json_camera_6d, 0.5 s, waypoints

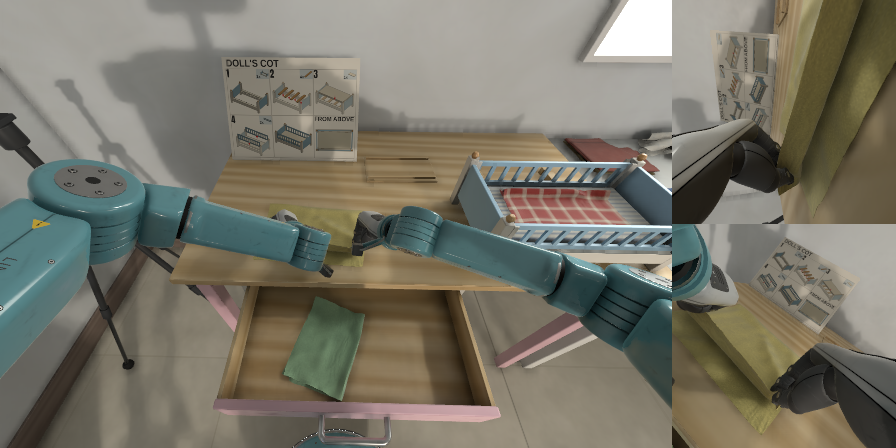R 54 53 626, -23 63 74, -13 -78 61, 0, tips 15 45 124, 23 51 126, 4 47 125. L -162 36 641, -67 40 63, -4 83 -56, 0, tips 10 -43 124, 21 -45 124, 3 -51 127. Base. Head 0 49. Camera 1313, 0 -66 -75
{"right": {"position": [0.054, 0.053, 0.626], "rotation": [-0.965, -0.042, -0.260, -0.132, -0.778, 0.614], "gripper": 0.000, "thumb": [0.015, 0.045, 0.124], "index": [0.023, 0.051, 0.126], "middle": [0.004, 0.047, 0.125]}, "left": {"position": [-0.162, 0.036, 0.641], "rotation": [0.744, 0.399, 0.536, -0.039, 0.827, -0.561], "gripper": 0.000, "thumb": [0.010, -0.043, 0.124], "index": [0.021, -0.045, 0.124], "middle": [0.003, -0.051, 0.127]}, "base": [0.000, 0.000, 0.000], "head": [-0.001, 0.849]}

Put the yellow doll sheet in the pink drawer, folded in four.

{"right": {"position": [0.055, 0.058, 0.625], "rotation": [-0.965, -0.031, -0.261, -0.132, -0.801, 0.584], "gripper": 0.000, "thumb": [0.019, 0.072, 0.110], "index": [0.018, 0.030, 0.116], "middle": [0.005, 0.037, 0.120]}, "left": {"position": [-0.163, 0.041, 0.639], "rotation": [0.744, 0.390, 0.542, -0.038, 0.835, -0.549], "gripper": 0.000, "thumb": [0.020, -0.078, 0.105], "index": [0.017, -0.024, 0.111], "middle": [0.005, -0.034, 0.118]}, "base": [0.000, 0.000, 0.000], "head": [-0.001, 0.849]}
